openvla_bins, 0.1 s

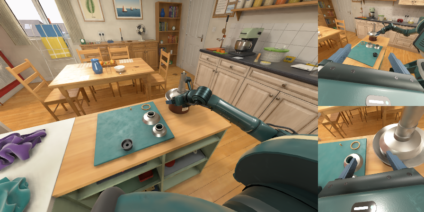R 91 -37 619, -39 2 92, 87 -33 38, 87. L -459 67 166, 69 -30 65, 68 57 -46, 110. Base. Head -22 38. Camera 512, 0 -79 -62

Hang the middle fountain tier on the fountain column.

114 138 128 129 120 123 201 128 128 128 128 128 128 255 128 128 128 128 128
